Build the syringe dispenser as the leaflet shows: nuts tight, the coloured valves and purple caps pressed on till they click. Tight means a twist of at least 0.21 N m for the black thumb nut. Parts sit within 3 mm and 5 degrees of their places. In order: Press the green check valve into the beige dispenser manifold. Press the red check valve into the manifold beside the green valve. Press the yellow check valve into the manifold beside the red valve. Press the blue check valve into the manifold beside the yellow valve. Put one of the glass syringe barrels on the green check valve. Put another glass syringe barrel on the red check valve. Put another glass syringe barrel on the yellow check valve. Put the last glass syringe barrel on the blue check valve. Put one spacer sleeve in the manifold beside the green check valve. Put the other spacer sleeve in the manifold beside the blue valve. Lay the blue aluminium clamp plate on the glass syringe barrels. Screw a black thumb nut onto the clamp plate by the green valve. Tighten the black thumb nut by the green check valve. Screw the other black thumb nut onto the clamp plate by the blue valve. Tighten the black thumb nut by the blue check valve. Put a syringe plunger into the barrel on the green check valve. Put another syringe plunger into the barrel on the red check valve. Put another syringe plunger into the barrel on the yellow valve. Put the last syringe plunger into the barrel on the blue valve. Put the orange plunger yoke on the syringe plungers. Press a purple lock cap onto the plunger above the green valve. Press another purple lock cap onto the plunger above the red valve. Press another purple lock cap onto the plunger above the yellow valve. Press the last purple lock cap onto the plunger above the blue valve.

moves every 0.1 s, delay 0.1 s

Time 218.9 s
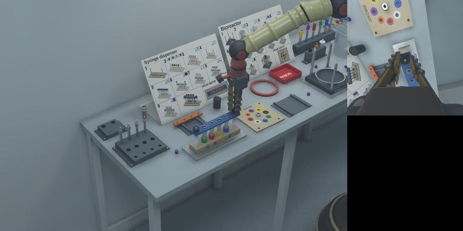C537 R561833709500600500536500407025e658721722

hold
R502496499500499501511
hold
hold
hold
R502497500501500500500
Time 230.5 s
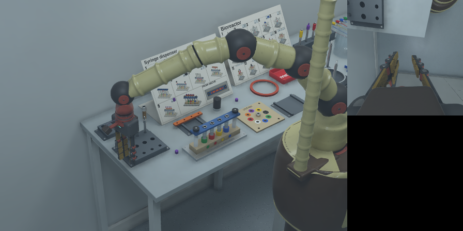C537 R454823621500600501571501430038e554717635

hold
hold
hold
R503499510500494500490
R504498521500487500500
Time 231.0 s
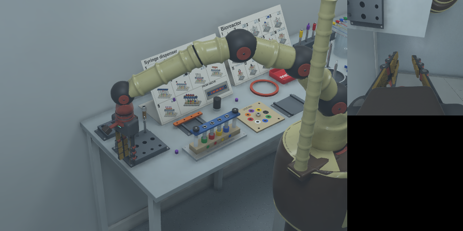C537 R455823622500600501573501432038e554717635

R505498527500483500500
R505498525500481500500
R505498523500481500500
R505499521500480500500
R505499520500480500500
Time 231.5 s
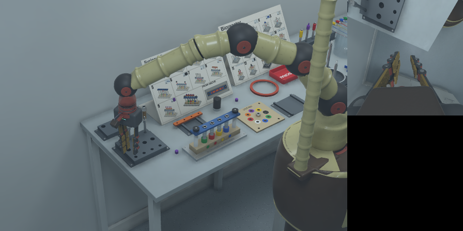C537 R456823635500600500591500459028e555715642

R504498520500481500500
R503497519500481500500
R504498518500481500500
R504499517500480500500
R504499517500480500500
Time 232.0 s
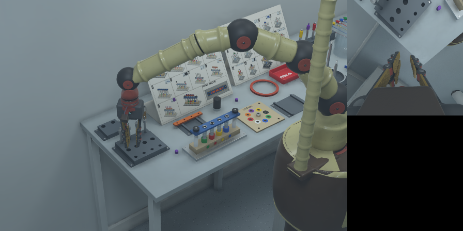C537 R458823645499600500600500493028e556713646

R504499517501481500500
R504498516501481500500
R504498516500481500500
R504498516500481500500
R504499516500481500500
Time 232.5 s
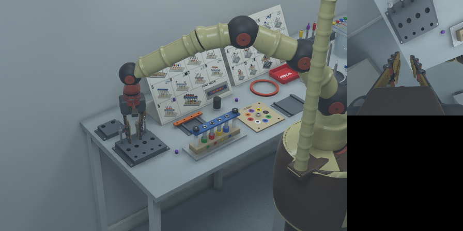C537 R459823654500600500596500528028e557713650

R503498515500480500500
R503498515500480500500
R503498515500480500500
R504499515500481500500
R504499515500481500500
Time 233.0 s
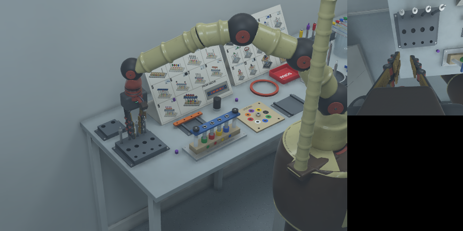C537 R460824662500600500580500560028e557712654

R504498515500481500500
R503498515500481500500
R503498515501480500500
R504499515501480500500
R504498515500481500500
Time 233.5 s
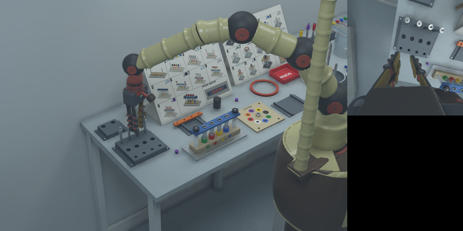C537 R461824670500600500554500584028e558712658

R504498516500481500500
R503498516500481500500
R504499516500481500500
R504499516500480500500
R504498516500480500500
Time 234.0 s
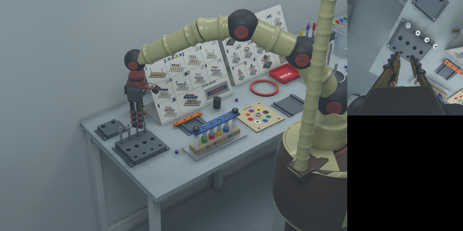C537 R462824678500600500522500597028e558713662

R503498517500481500500
R503498517500481500500
R504499517500480500500
R504498518501480500500
R504499519501481500500
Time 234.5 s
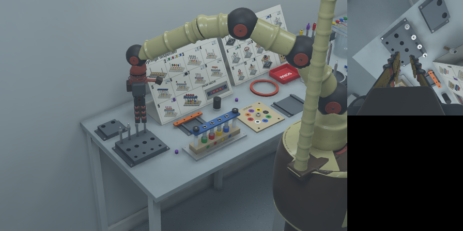C537 R463824687500600500487500599028e558713666

R504499520500481500500
R505500521500481500500
R505501523500481501500
R504506523500481501500
R505510523500481500500
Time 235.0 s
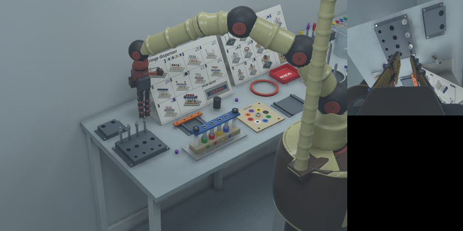C537 R465826699500600500454500589028e558715672

R504514516500486500500
R503515510500491500500
R502510504
hold
hold
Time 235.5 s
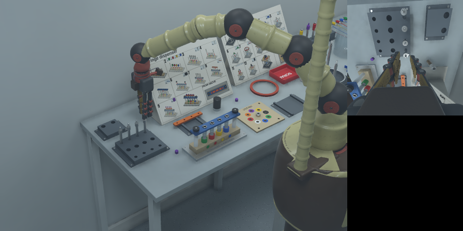C537 R465832704500600500441501581028e557718675

hold
hold
hold
R501499499
hold
hold
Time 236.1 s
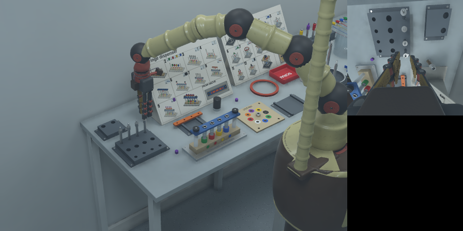C537 R465832703500600500441500581028e557718675

hold
R501506501
R501514501
R502520501
R501519500
R502515500
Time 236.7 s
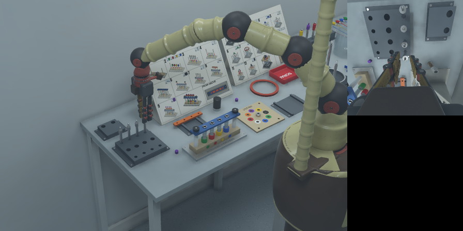C537 R465840704501600500441501581028e555722676

R502510499
hold
hold
R502498500
R502498500500500501472
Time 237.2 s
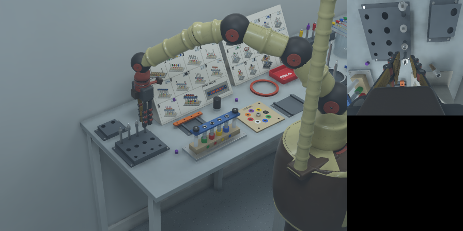C537 R465843704500600500441500581028e554724676

hold
hold
hold
hold
hold
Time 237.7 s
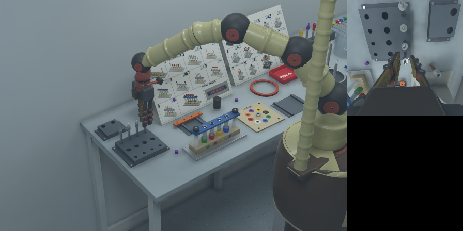C537 R465843704500600500441500581025e554723676

hold
hold
hold
hold
hold
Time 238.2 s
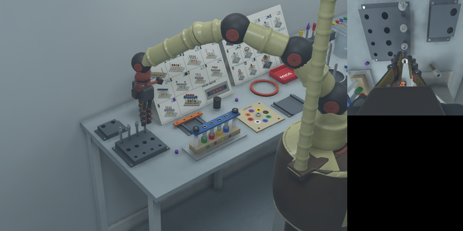C537 R465843704500600500441500581013e554723676

hold
hold
hold
R501488500
R502477499
R506464498
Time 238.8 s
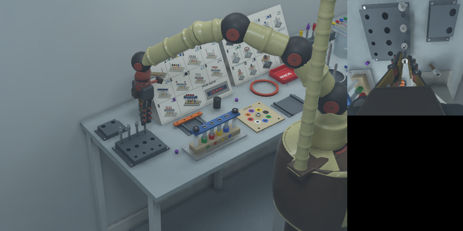C537 R465839704499600500441500581013e555721675

R513459496
R524457493
R535460490500500499500
R544468487
R549475486
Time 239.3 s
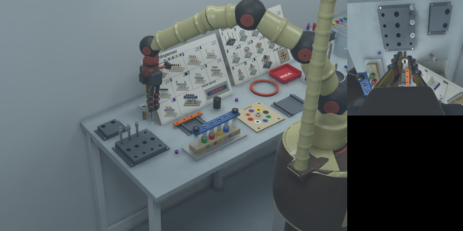C537 R478820700499600500441499581013e570704671

R552480485
R553483485
R553485484
R553485484
R553485484
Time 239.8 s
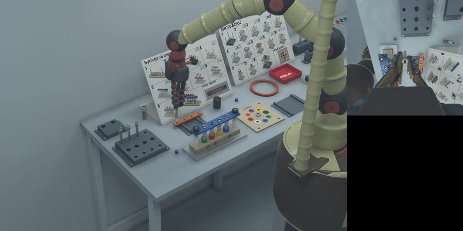C537 R504812692499600500441499581013e591688664

R553486485
R549492486
R542500488
R528510492
R514514496
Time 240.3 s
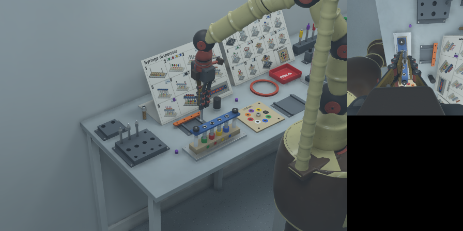C537 R526810685499600500441499581013e608681658

R506511498
hold
hold
hold
hold
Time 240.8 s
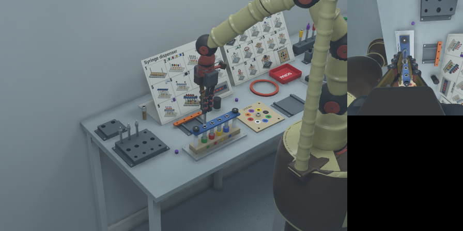C537 R527814685500600500441500581013e607682659

R501502500
R501506500
R502508500
R502506500
R502503500
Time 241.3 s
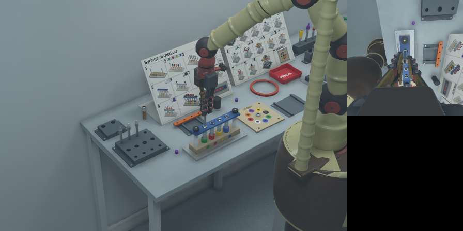C537 R527817685500600500441500581013e606683659

hold
hold
hold
R502508499
R502519499
R501528500
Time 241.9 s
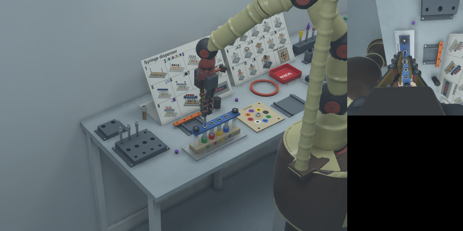C537 R528820685500600500442500581013e603684660

R501528500
R502524500
R502516500
R502506500
hold
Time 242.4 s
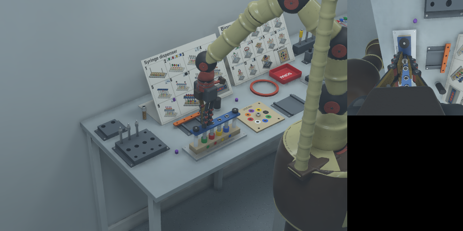C537 R527832685500600500442500581013e597688662

hold
hold
R501499499500500500515
hold
hold
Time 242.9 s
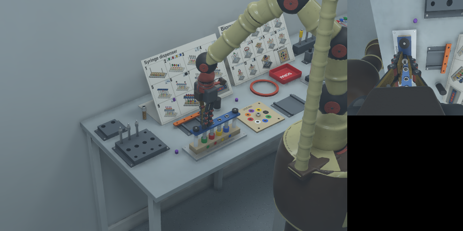C537 R527833685500600500442500581013e597688662

hold
hold
hold
hold
hold
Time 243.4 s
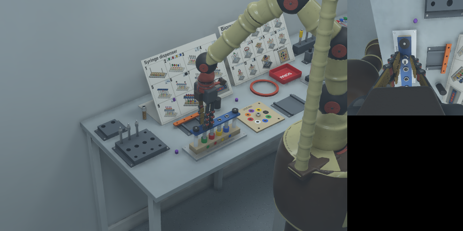C537 R527833685500600500442500581028e597688662

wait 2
R501486500
R501473500
R497464501
R492465502
R475474505
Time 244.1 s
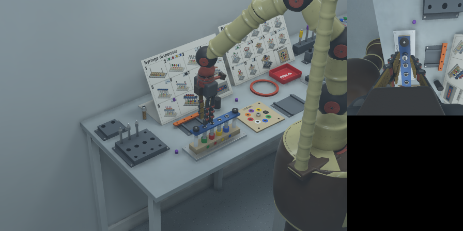C537 R527822685500600500441500581028e603684660

R459486507
R448499509
R444504510
R445506510
R446505510
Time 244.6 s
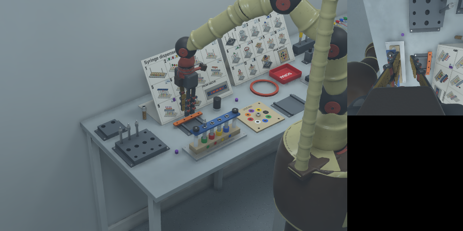C537 R503819689501600500441501581028e584693665

R446505510
R445506510
R444507510
R445508510
R449512509
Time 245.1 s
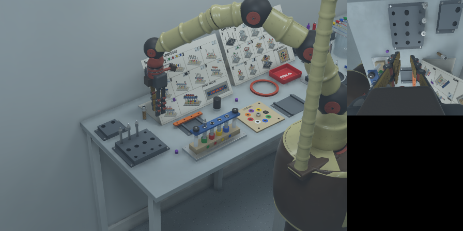C537 R474822695501600500441501581028e563710670

R457517508
R472519505
R487517502
R498510500
R501502500
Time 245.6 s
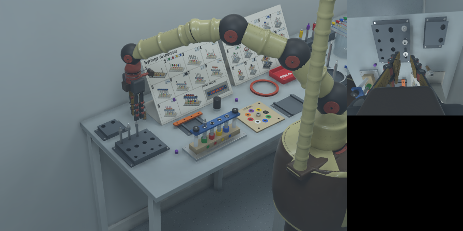C537 R457832698501600500441501581028e552723672

hold
hold
hold
hold
R502506500
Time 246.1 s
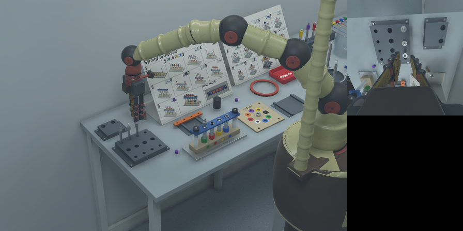C537 R457832698500600500441500581028e552723672

R503515500
R503521500
R502520500
R501515499
R502510499
